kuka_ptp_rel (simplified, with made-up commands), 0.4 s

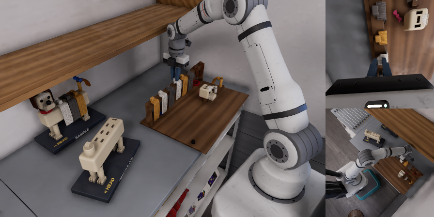R joints 15 34 88 1 56 65, 636 -157 156, 4 0 -100, -98 -17 -4, 13. Torso joints 484. Base. Camera -21 564 699, 58 -56 -60, -71 -71 -2

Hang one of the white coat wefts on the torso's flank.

PTP_REL {A1 -1.00, A2 -4.63, A3 5.06, A4 -1.80, A5 -0.37, A6 -8.12}
GRIP(0.0)
